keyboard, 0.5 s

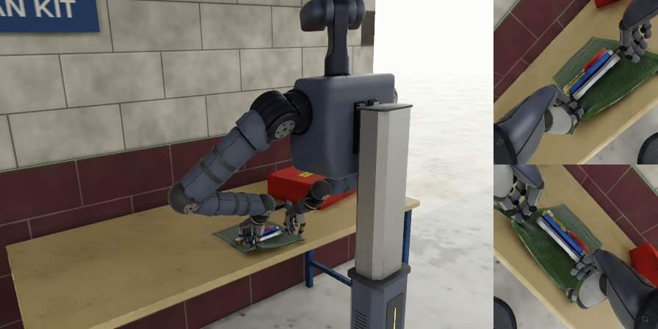R 159 661 1438, -2 100 2, -74 -2 67, 26, tips 15 26 124, 22 68 125, 4 68 125, -13 68 122, -28 69 110. L 5 656 1337, -1 100 2, 42 2 -91, 0, tips 17 -51 120, 24 -55 126, 5 -53 124, -13 -49 121, -28 -52 109. Base. Camera 697, -1 25 97, 100 4 0

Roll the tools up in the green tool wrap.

R> f11 s4 z6 little 0 3 -1
